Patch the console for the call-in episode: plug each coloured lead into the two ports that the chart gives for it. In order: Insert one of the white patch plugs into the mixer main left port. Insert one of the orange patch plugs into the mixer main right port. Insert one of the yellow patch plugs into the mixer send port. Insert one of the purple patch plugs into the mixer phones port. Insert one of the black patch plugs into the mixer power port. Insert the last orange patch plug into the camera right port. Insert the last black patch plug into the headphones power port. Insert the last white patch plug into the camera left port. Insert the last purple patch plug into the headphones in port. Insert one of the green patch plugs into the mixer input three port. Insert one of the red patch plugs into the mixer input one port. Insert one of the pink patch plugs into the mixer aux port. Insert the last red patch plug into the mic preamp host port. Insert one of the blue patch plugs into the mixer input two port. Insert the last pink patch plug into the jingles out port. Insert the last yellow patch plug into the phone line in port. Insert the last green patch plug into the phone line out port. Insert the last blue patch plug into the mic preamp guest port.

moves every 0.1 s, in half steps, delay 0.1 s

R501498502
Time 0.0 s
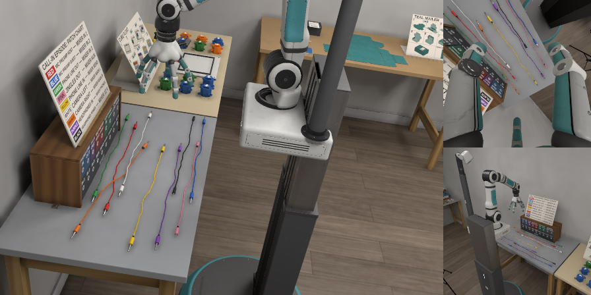C533 R478682610500600500491500400158t500410647i585472647m553573647r447573647l415472647e569574617

R496498506t500504500i496501500m498497500r502497500l504501500
R488500509t500507500i493502500m496494500r504494500l507502500
R488500509t500510500i491503500m494492500r506492500l509503500
Rt500510500i490503500m494491500r506491500l510503500
Rt500509500i490504500m494491500r506491500l510504500
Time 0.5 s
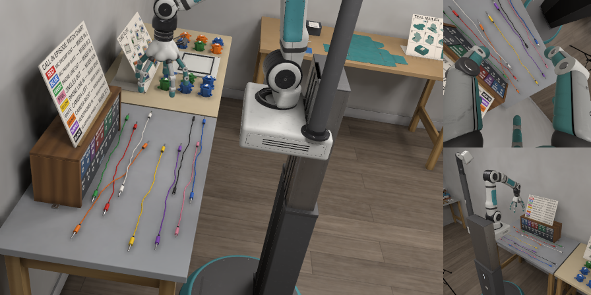C533 R475682611500600500491500400143t500420647i576475647m547564647r453564647l424475647e566574617

Rt500506500i490504500m494491500r506491500l510504500
Rt500505500i490504500m493491500r507491500l510504500
Rt500505500i490503500m493491500r507491500l510503500
R501498504t500507500i489503500m493491500r507491500l511503500
Rt500508500i489503500m493491500r507491500l511503500
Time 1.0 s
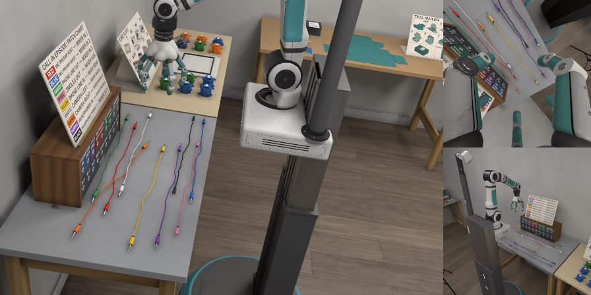C533 R476682611500600500491500400115t500430647i561480647m537551647r463551647l439480647e567574617

R503496503t500508500i489503500m493491500r507491500l511503500
Rt500508500i489504500m493491500r507491500l511504500
R503498503t500509500i489504500m493490500r507490500l511504500
Rt500509500i489504500m493490500r507490500l511504500
Rt500509500i489504500m493490500r507490500l511504500
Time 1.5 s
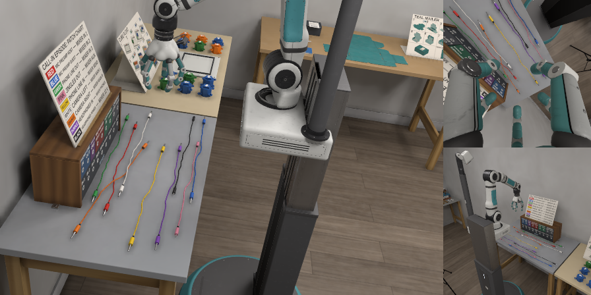C533 R476682611500600500491500400084t500443647i545485647m527538647r473538647l455485647e567574617

R501500504t500509500i488504500m493490500r507490500l512504500
R500502504501504502500t500510500i488504500m493490500r507490500l512504500
R496506506501508502500t500511500i488504500m493490500r507490500l512504500
R494510507501510502500t500512499i494502499m496495499r504495499l506502499
R491512510501514504500t500512499i494502499m497496499r503496499l506502499
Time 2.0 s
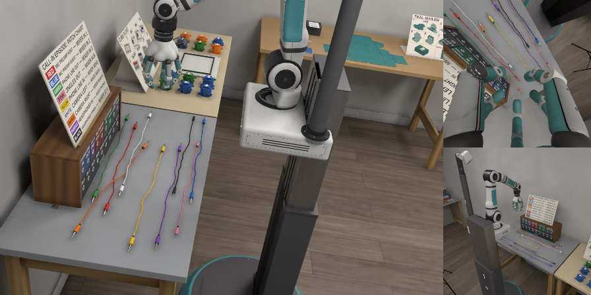C533 R475683612499600501487501401052t500459647i529491647m518524647r482524647l471491647e566574617

R489516510502516506500t500512500
R488520513500520506500t500503500i498500500l502500500
R486522514500524506500t500505498i489503496m493490496r507490496l511503496
R482524515500526506500t500502500i499500500m500499500r500499500l501500500
R480528516501530508500t500504501i501500501l499500501
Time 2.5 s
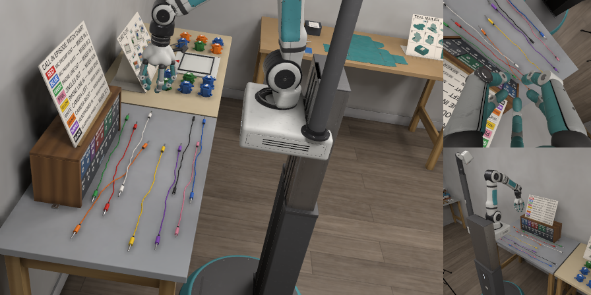C533 R470689615494600502468500405034t500469645i522493645m513518645r487518645l478493645e561575617

R478530517502532510500t500502501m503504502r497504502
R479532518500534511500t500504498i495502498m497496498r503496498l505502498
R480536520500536511500t500501500i501500500m500501501r500501501l499500500
R478538521499540513500
R477538519497542514500
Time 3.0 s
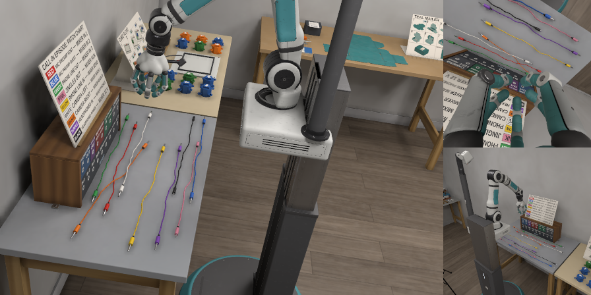C533 R464698619488599505442497419035t500473646i523493645m514520646r486520646l477493645e556576617

R477538519495542515500i502499501
R477540519495544515500m501501500
R480542520493544515500
R480544520491546516500
R481544518489546517500
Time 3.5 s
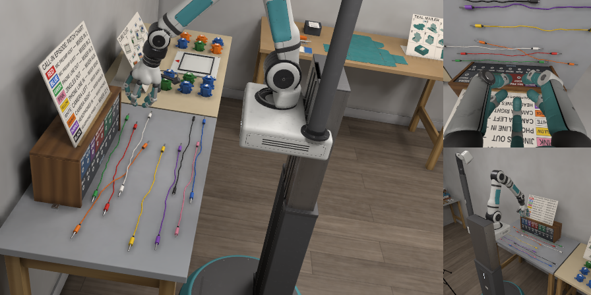C533 R457710624476597507414482453039t500472647i526492647m516522647r484522647l474492646e545579618

R480544516487546518500
R484542514485548518500
R486542514483548517500
R488542513481546518500
R489542510479546518500
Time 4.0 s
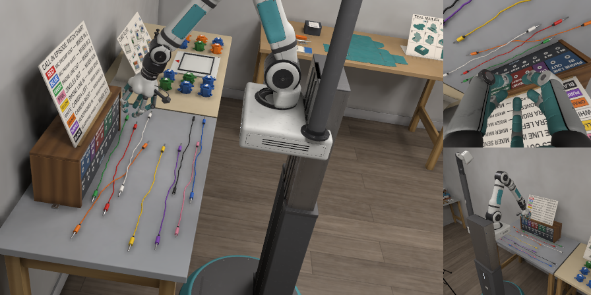C533 R451722628465593507407465497039t500472647i526492647m516522647r484522647l474492646e535583620

R492542507477546517500
R494540507474546516500
R496538506474544516500
R497536503471542515500
R500534500469542514500
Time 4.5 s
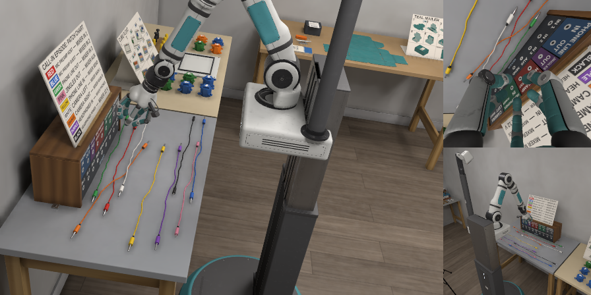C533 R449732629454589503419457539039t500472647i526492647m516522647r484522647l474492646e528587622

R502532499469540514500
R504532499468538512500
R505530496467538510500
R504526494467536510500
R506524493467534510500
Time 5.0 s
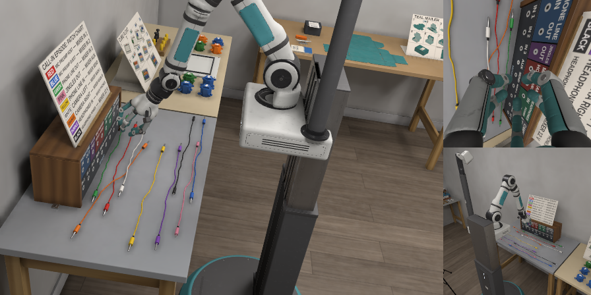C533 R448741627444583496447469579039t500472647i526492647m516522647r484522647l474492646e518594625

R508522493469532507500
R509520495468530506500
R510518492468528506500
R510516492470526505500
R510514492474522503500
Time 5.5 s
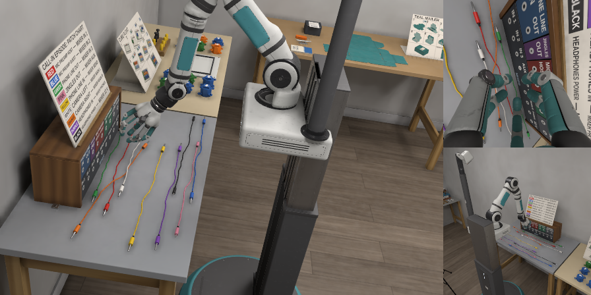C533 R450747625438577489473492596039t500472647i526492647m516522647r484522647l474492646e512599628

R509510495474520505500
R511508494476520505500
R509508495477518502500
R509508495481514501500
R507504495484512502500
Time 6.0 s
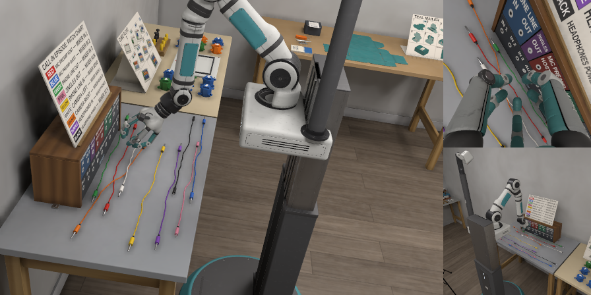C533 R451750623434573484489512599039t500472647i526492647m516522647r484522647l474492646e509603630

R507502495485510501500
R506502498487508500500
R506502500492506501500
hold
R502500499498500501500
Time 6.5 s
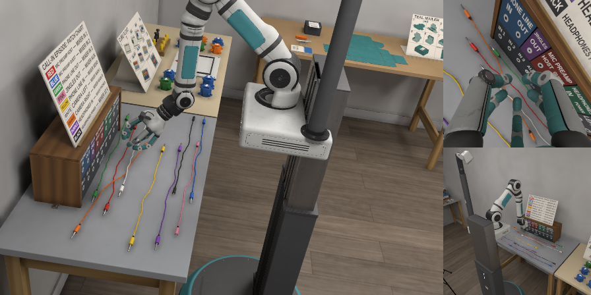C533 R452750622432571482496521598039t500472647i526492647m516522647r484522647l474492646e508605631

hold
R503498501
hold
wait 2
R501502502500496500500
R501506504500490500500
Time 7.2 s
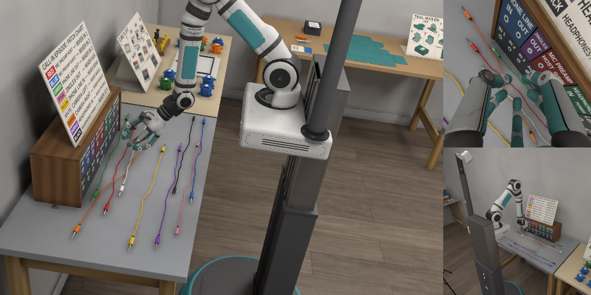C533 R452751622432571480495522597039t500472647i526492647m516522647r484522647l474492646e507605632

R501510504500482500500
R500514504500478500500
R498518505500472500500
R497520503500468500500
R498522505500464500500
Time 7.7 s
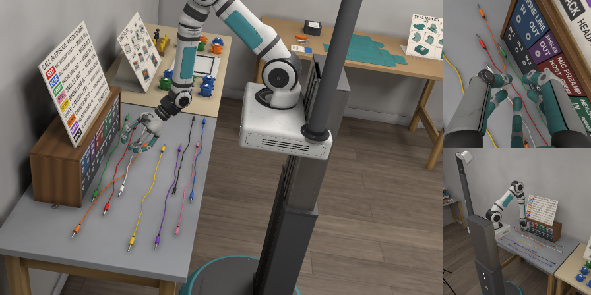C533 R452755622438571466473521594039t500472647i526492647m516522647r484522647l474492646e505610639

R498522505498462501500
R498524505498462501500
R498524505500462500500
R498524505500462500500
R497524503500462500500
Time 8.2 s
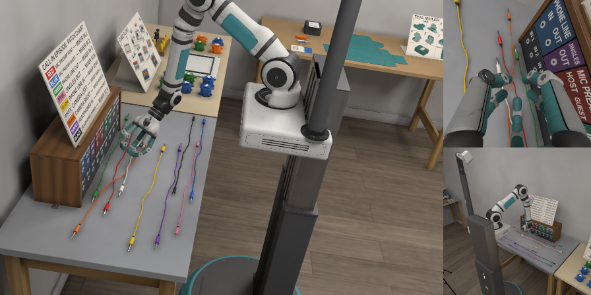C533 R451762622453571447443522579039t500472647i526492647m516522647r484522647l474492646e502619647

R497524503500462500500
R497524503500462500500
R497524503500462500500
R495524504500462500500
R497522503500464500500
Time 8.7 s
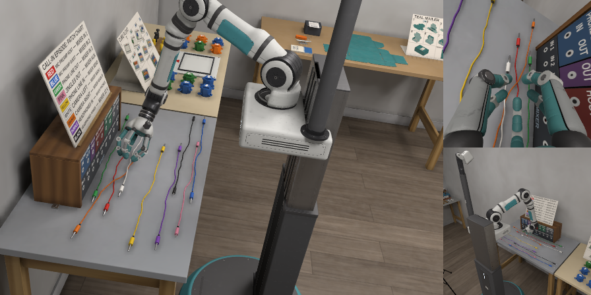C533 R450768623472570435421522557039t500472647i526492647m516522647r484522647l474492646e499627650

R497520503500466500500
R499518503502472499500
R498514501502476499500
R500510500500482500500
R500508500500486500500
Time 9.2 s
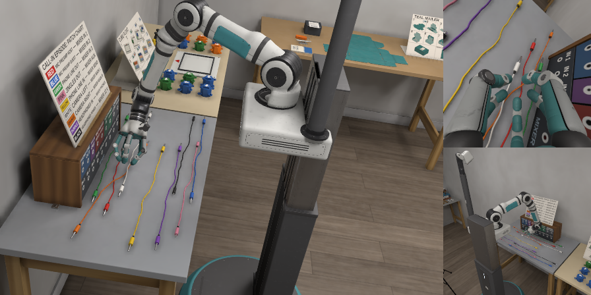C533 R449773623491571430408522534039t500472647i526492647m516522647r484522647l474492646e496636650

hold
hold
R503498501
hold
R502498499
R500500487
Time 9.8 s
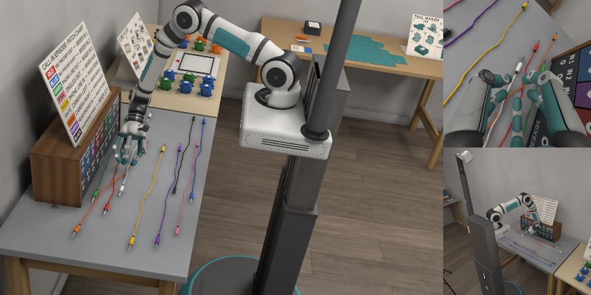C533 R449774623494571430407522530039t500472647i526492647m516522647r484522647l474492646e495638650

R499500475
R499502462500498500500
R500502453
R499502445
R497502441498498501500
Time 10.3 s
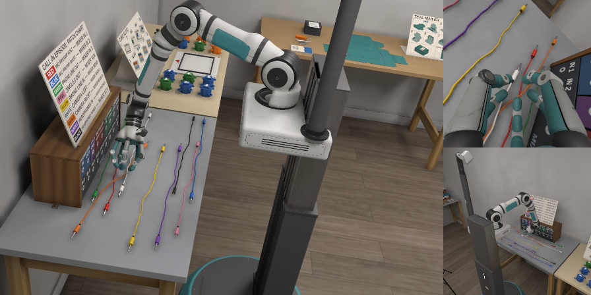C533 R449775615495571430407522529039t500472647i526492647m516522647r484522647l474492646e493638646

R498506443
R499512451
R499518468
R501524485
R501528497
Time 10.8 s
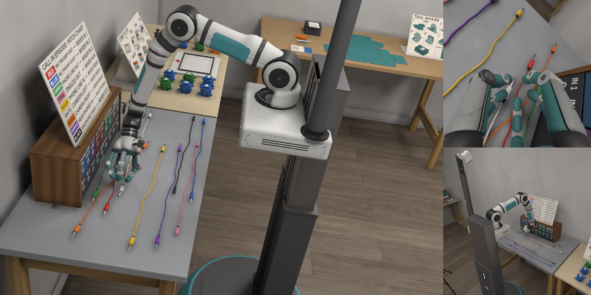C533 R448779602495571429407522528039t500472647i526492647m516522647r484522647l474492646e490640638

R503528501
R503526501
R503522501
R503516501
R501510502
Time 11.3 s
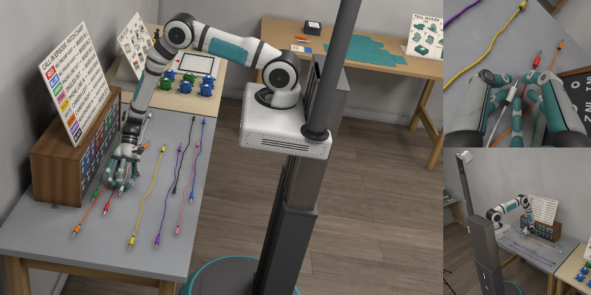C533 R448786602495570429407522528039t500472647i526492647m516522647r484522647l474492646e489648638

hold
R503500501r499501500
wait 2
R503502503t500504500i496501500m498497500r502497500l502501501
R503504503t500508500i493502500m496494500r504494501l505502501
R502506506t500511500i490503500m494492500r505491501l508503501
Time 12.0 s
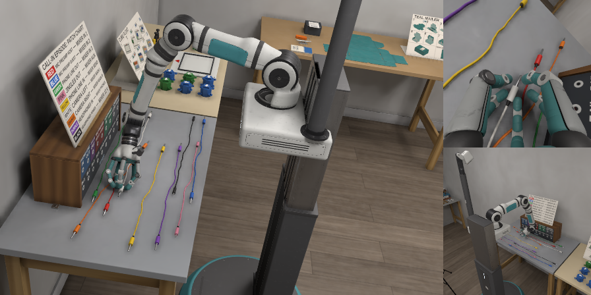C533 R448787602495570429407522528033t500475647i523492647m515520647r487520646l478492646e488649638

Rt500511500i489504500m493490500r505491500l509504500
R503504503t500502498i496501497m498497497r501496497l502503498
R503504503t500511494i484505491m490486491r509484490l516508491
R501502504t500519488i475508482m484479482r515475481l526512482
R501500504t500523486i471510479m482475479r517470477l531514477
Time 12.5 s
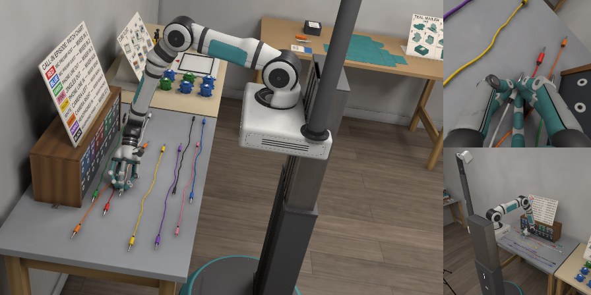C533 R448789603495570429407522528007t500489643i508497642m506507642r496514644l488491644e488650639

Rt500516490i479508485m487482485r512474481l525514481
Rt500515491i480507486m488483486l523514482
R501494502t500517489i477508482m486480482r514472477l526515478
R501492502
R502492499i478508482m486481482r513472478l526514479
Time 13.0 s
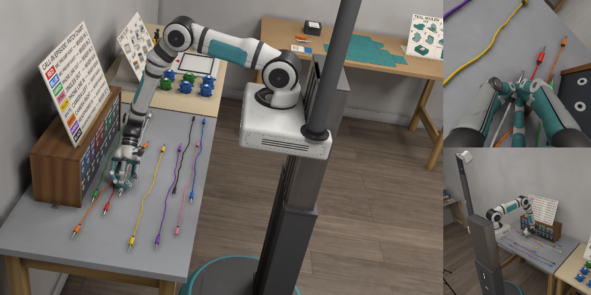C533 R448788604495570429407522528005t500491643i507497642m505507642r497514645l490492644e489650639

R502494499t500516489i479507483m487482483r512473479l524514480
R503490501t500515490i480507484m487483484r512474480l524514481
R503484501t500514490i481507485m488483485r511475481l523513482
R503476501t500514491i481507486m488484486l522513483
R502472499i482506486r511476482
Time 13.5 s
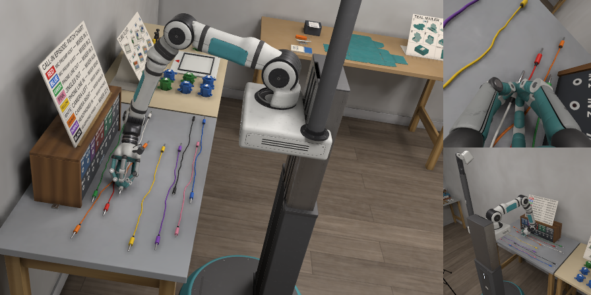C533 R448785604495570429407522528005t500491644i507497642m505507642r497514645l489492645e489647639

R501468502t500513491m489484486
R503468501500498500500i482506487m489485487l521513484
R501478502i483506487r510476483
Rr510477483l521512484
Rt500512492i483506488
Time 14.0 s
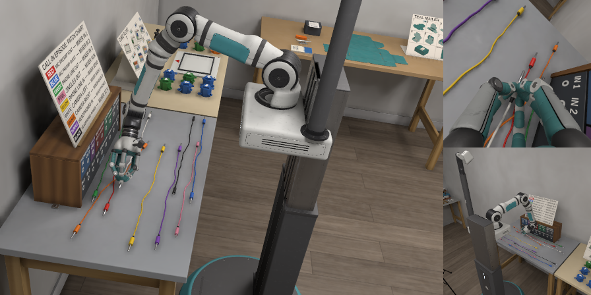C533 R448779604496571429406522528005t500490644i507497642m505507643r497514645l489492645e490642638

R502498499
Rm490486488r510477484l520512485
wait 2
R502498499
hold
Ri484506488
R503498501
hold
R503494501500504500500
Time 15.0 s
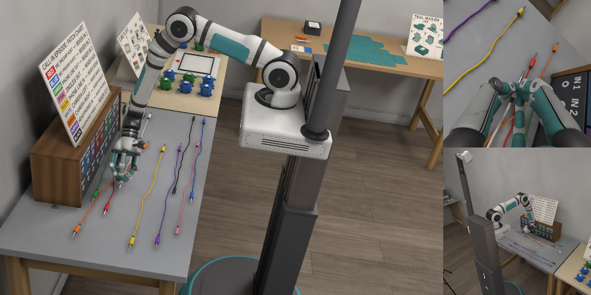C533 R448779603496571429406522527006t500490644i507497642m505507643r497514645l489492645e490642638

R504488500500510500500
R504482500500514500500
R504478500500518500500
R503474501500524500500
R505472502500530500500
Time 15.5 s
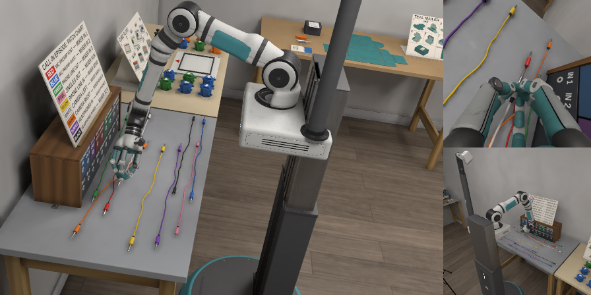C533 R448775603486571431412522541006t500490644i507497642m505507643r497514645l489492645e492635638

R506470504500534500500
R507472506500536500500t500510493i486505490m491488490r508479486l518511487
R508476510501538502500t500506496i491503494m494492494r505483490l513509491
R509480512501538502500t500502499i496502498m498497498r502488495l507507496
R509482514500538500500t500501500i499501500m500499500r499491497l504506498
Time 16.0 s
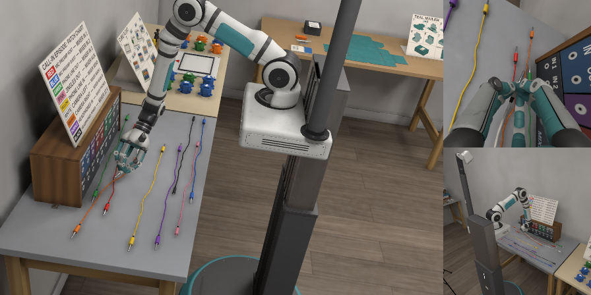C533 R449769605465571438428522566006t500489644i508497643m505507643r497514646l489492645e495627638

R508486516498538501500t500502499i498502499m499499499r500490496l505507496
R509490518498538501500t500504498i496502497m497497498r502488494l508507495
R508492521500538500500t500505497i494503496m496495497r503487493l509508494
R508494522500538500500t500506497i493503496m496494496r504486493l511508494
R508494527500538500500t500507496i492503495m495493495r504485492l512509492
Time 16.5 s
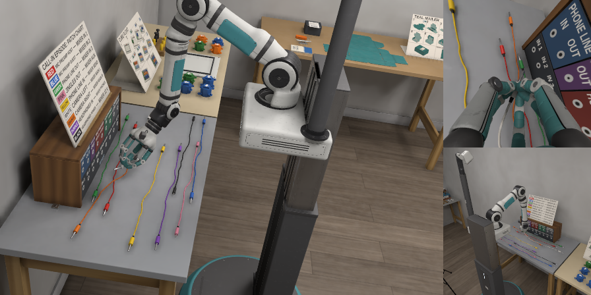C533 R450766610447571454455522586008t500489645i509496644m506508643r496515646l488491646e497622636

R506494532501538502500t500507496i491504495m495493495r505484491l513509492
R504494535501538502500t500501500i499501500m499499500r500491497l504506497
R505496541500538500500t500499500i502500501m500501501r498493498l502505498
R501496549500538500500t500499500l502506498
R499498556502538499500m499500500r499492497l503506498
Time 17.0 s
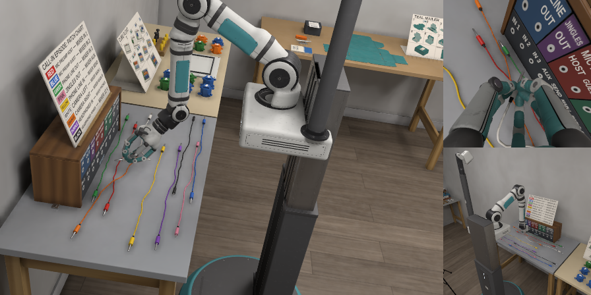C533 R450765622433570477490523597010t500487645i511496645m506509645r494515647l487491646e498620635

R498500565502538499500
R497500573500538500500t500502500
R494502581500538500500
R489510585501534502500i499501500r501492497l505506498
R482520584501528502500l505506497
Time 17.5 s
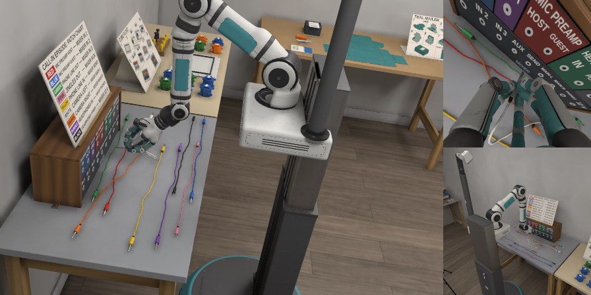C533 R448767642429571501523522595010t500488646i511496645m506509645r494515647l486491647e499621640

R474530567500520500500i498501499
R465536543502510499500t500502499i498501499l505506497
R465534521502504499500t500499501i502500502m501502502r499495499l502504500
R479522506r499494499l502505500
Rm502501501r498493498l502506499
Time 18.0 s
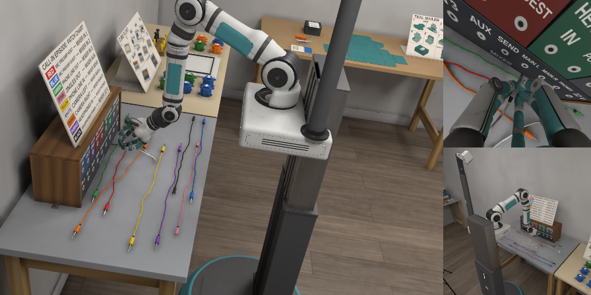C533 R440775653430571507532522592011t500487646i512496646m506510646r493515648l486491648e496629644

R502498499r499492498l503507498
Rr499491497l504508497
Rr499491497l504509497
R498502501r499490497l504510497
R494508502r499489496l505510496
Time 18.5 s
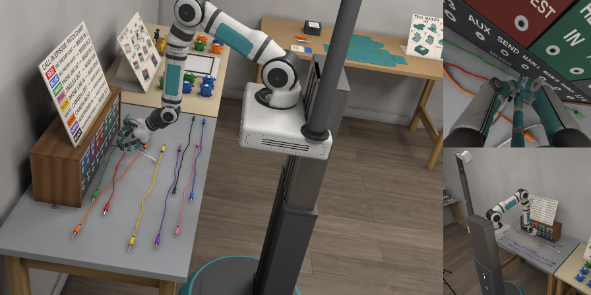C533 R440775653430571508532522592012t500487647i513496647m508510646r493515648l486491648e496630644

R493510503r499488496l505511496
Rr499487495l505512495
Rl506513495
Rr498486494
Rr498485494l506514494
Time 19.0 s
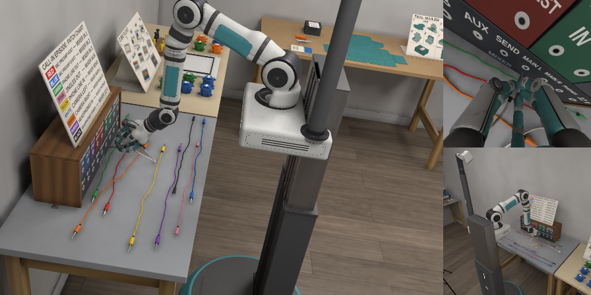C533 R438777653430571508532522592012t500487647i513496647m508510646r493514648l486492648e495631644

R501494502501498504500l506515494
R497488503501494508500r498484494l507516494
R494488502499494509500r498484493l507516493
R494492502500496506500r498483493l507517493
R494496500r498482492l508517492
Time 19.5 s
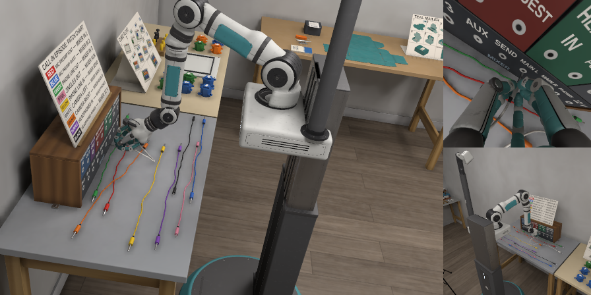C533 R437775653426567505528523593012t500487647i513496647m508510646r493514648l486492648e495632646

R494498500l508518492
R492498501r497481492
R492498501r497480492l508519492
R490498502r497480491l509519492
R490498502r497479491l509520492
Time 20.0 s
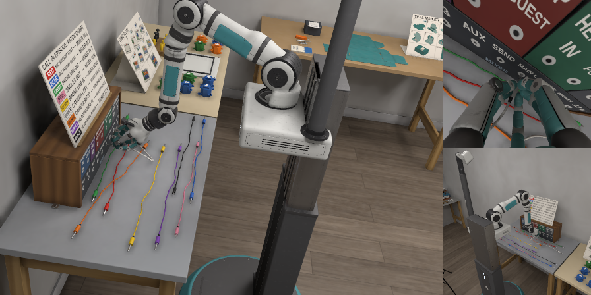C533 R434775653426567505527523593012t500487647i513496647m508510646r493514648l486493647e495632645

R494498500l509521491
R498498501r497478490l510521490
Rr497477490
R499498503r497476489l511522489
Rl512522489
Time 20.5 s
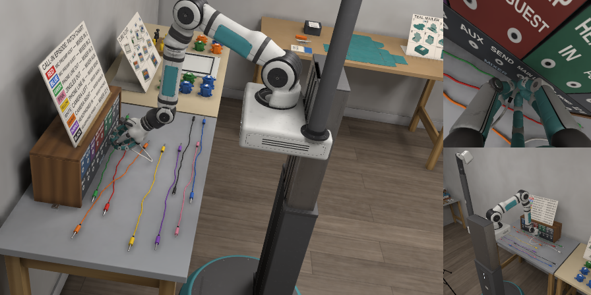C533 R434775653426567505527523593012t500487647i513496647m508510646r493514648l485493648e495632645

R496498501r497475488
R492498501l512523488
R488498502r497474488l513523488
R484498504r497474487l513524487
R482498503r497473487
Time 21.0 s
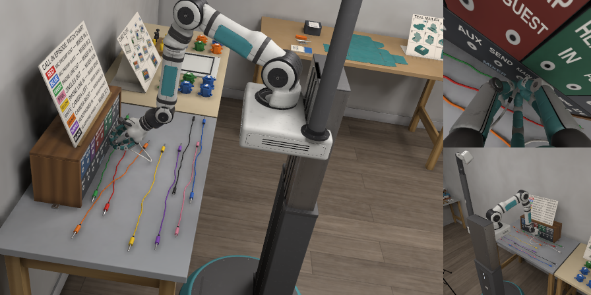C533 R432775653426567505527523593012t500487647i513496647m508510646r493514648l485493648e495632645

R484498502499500503500r497473486l514525486
R482496504500500506500r497472486
R481496505501500508500r498471485l515525485
R480496503501500508500r498470485
R480496503501500508500l516525485
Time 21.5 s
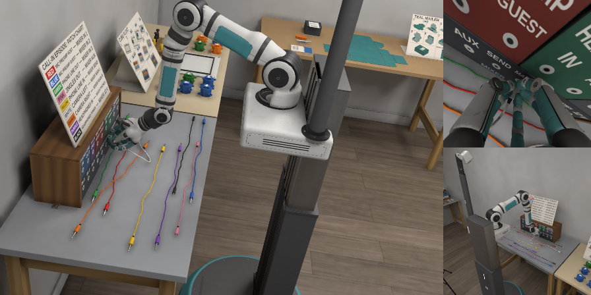C533 R430775654424565505527524593013t500487647i513496647m508510646r492514648l485494648e494634645

Rr499469484l517526484
R494496502
R497496503501500504500r499468483l518526483
hold
Rr499467482l518527482
